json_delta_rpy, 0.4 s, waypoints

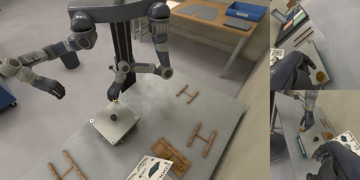R 267 -436 322, 0 -1 -100, 26 97 -1, 40, tips 15 19 124, 21 74 126, 4 74 125, -13 75 122, -28 76 109. L 239 -137 146, 0 0 -100, -59 81 0, 26, tips 15 -19 124, 15 -75 125, 6 -44 74, -10 -40 66, -21 -39 60. Base. Camera 855 -88 916, -64 10 -76, 22 97 -5

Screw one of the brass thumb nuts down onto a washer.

{"right": {"position": {"x": -0.2, "y": -0.2, "z": 0.0}, "thumb": {"thumb_x": 0.1, "thumb_y": -0.2, "thumb_z": 0.0}, "index": {"index_x": 0.0, "index_y": -0.5, "index_z": 0.0}, "middle": {"middle_x": 0.0, "middle_y": -0.1, "middle_z": -0.1}, "ring": {"ring_x": 0.0, "ring_y": 0.1, "ring_z": 0.0}, "little": {"little_x": -0.4, "little_y": 0.4, "little_z": -0.1}}, "left": {"position": {"x": -0.6, "y": -0.7, "z": -21.0}, "rotation": {"roll": 0.1, "pitch": 0.0, "yaw": -0.1}, "thumb": {"thumb_x": 0.1, "thumb_y": 0.3, "thumb_z": 0.0}, "index": {"index_x": -0.1, "index_y": -0.2, "index_z": 0.0}, "middle": {"middle_x": 0.0, "middle_y": 0.0, "middle_z": 0.1}, "ring": {"ring_x": 0.0, "ring_y": 0.0, "ring_z": 0.1}, "little": {"little_x": 0.2, "little_y": 0.0, "little_z": 0.1}}, "base": {"forward": -0.2, "left": 0.0, "turn_left": 0.0}}
